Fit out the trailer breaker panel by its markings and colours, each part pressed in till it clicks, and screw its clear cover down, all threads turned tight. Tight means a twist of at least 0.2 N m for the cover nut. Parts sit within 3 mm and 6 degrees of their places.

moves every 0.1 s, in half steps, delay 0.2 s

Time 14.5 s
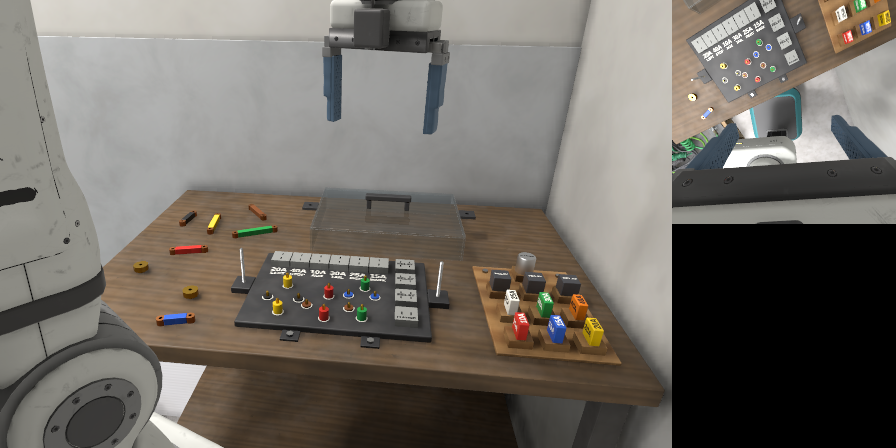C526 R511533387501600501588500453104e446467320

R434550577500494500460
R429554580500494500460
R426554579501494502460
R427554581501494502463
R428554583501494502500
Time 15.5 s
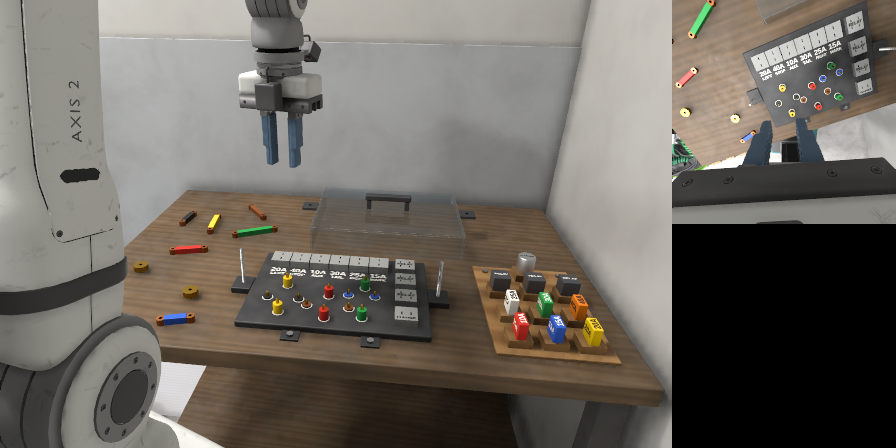C526 R478558424501600500593499462027e452469338

R428552583502494499500
R430552582500494500500
R430554582501494502500
R428554583501494502500
R427554581503494501500
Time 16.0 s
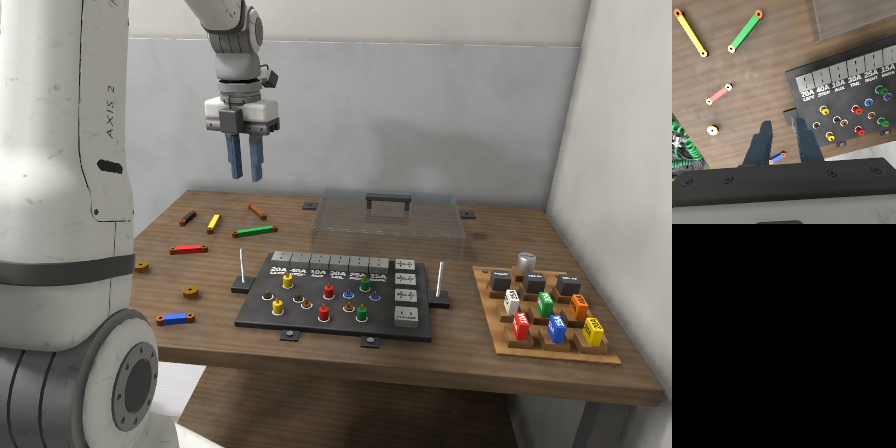C526 R460571445501600500594499467027e451474358

R427554581502494499500
R429554580500494500500
R430554582501494502500
R428554583501494502500
R427552581503494501500
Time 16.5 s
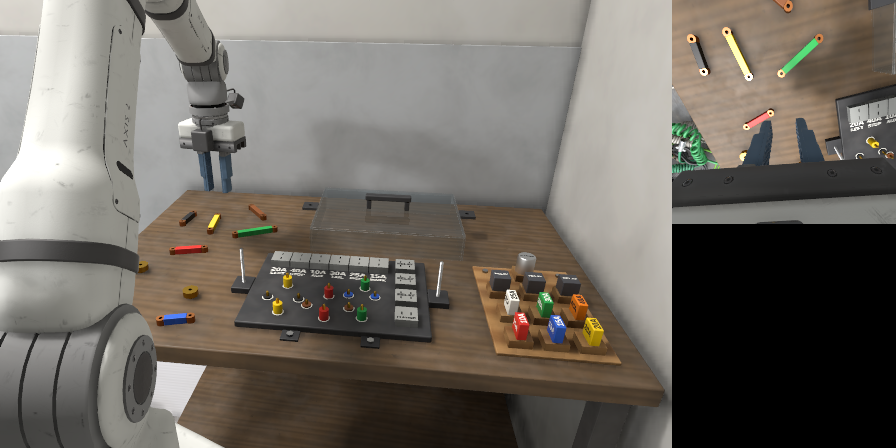C526 R441585465501600500596499472027e445485378

R429554580502494499500
R431556579502494499500
R436556573501494502500
R445552563501494502500
R463542543
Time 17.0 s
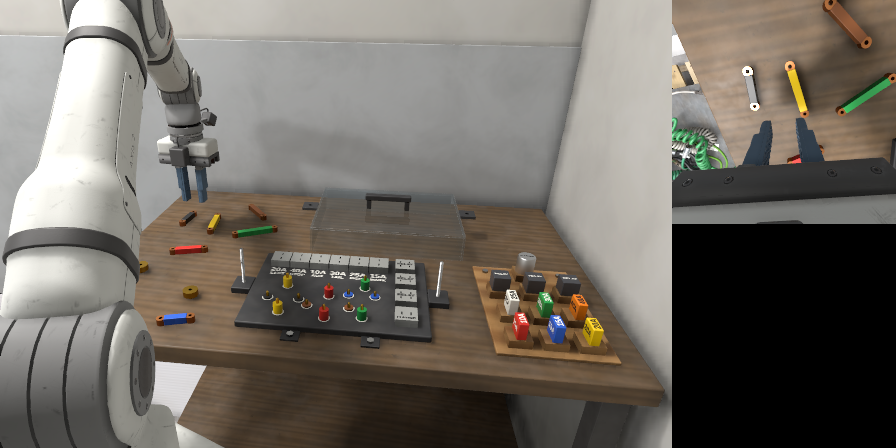C526 R423598485501600500597499477027e436504397

R479530524
R492514510
hold
R500500500
hold
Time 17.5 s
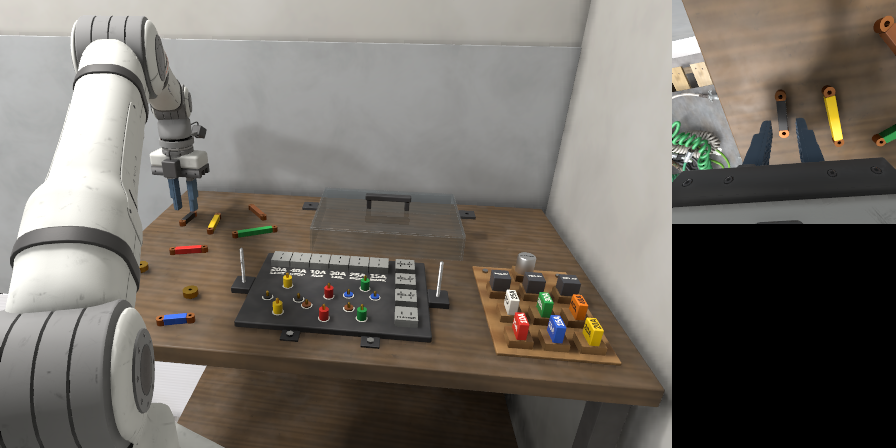C526 R416607493500600500598500479027e431517406

hold
R500502504
R499510510
R501526509
R499538503
R500532500
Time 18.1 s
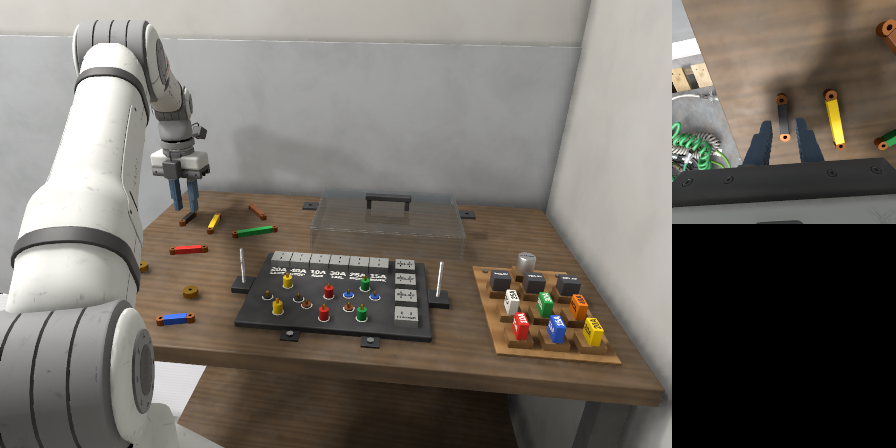C526 R416608494500600501598500479027e431519407

R499520498
hold
hold
hold
R500500500500502500473
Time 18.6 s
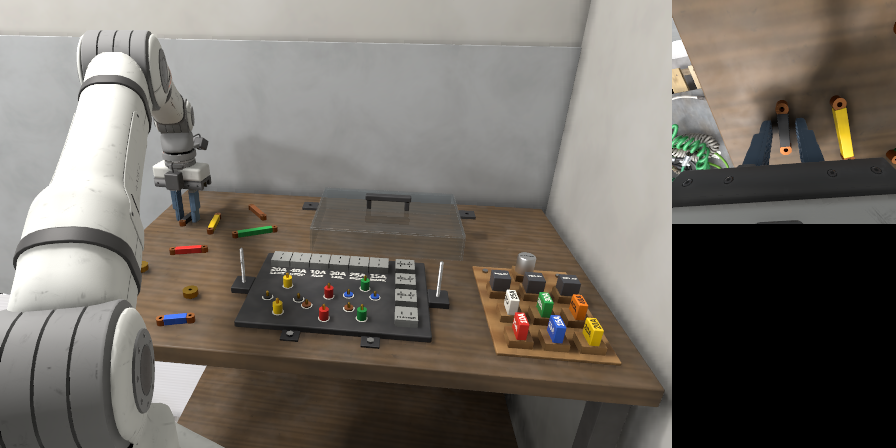C526 R416614494500600501598500479027e431522408

hold
R500500500500500500500
hold
hold
hold
hold
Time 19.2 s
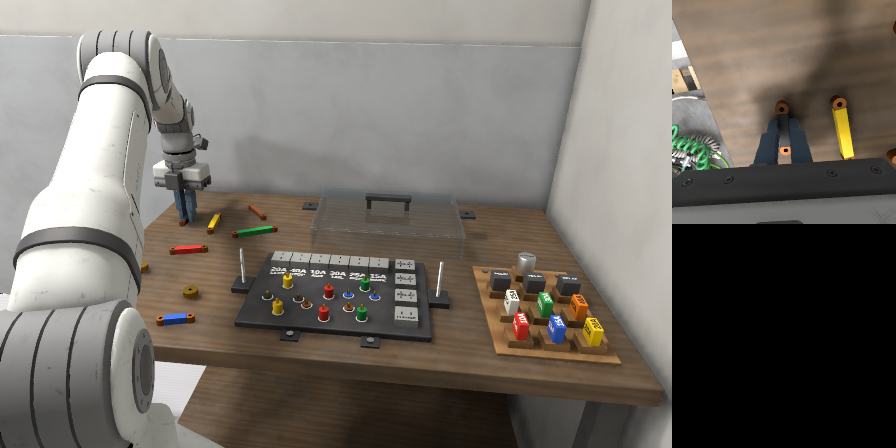C526 R416614494500600501598500479011e431522408

hold
R500492500
R502482496500502500500
R513470483500510500500
R529464462500518500500
R544464441500530500500
R554468426500538500500
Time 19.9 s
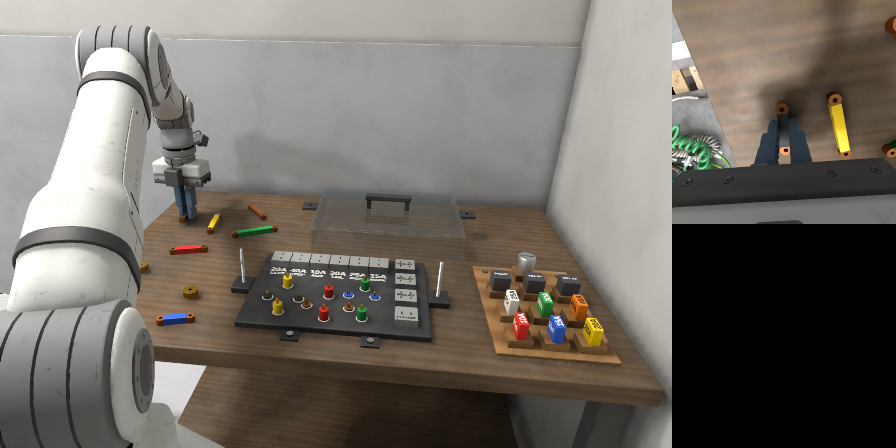C526 R417611493500600501597500476010e431519407

R561472419500542500500
R563476418500540500500
R561478419499540498500
R559478420497542499500
R559478420498542501500
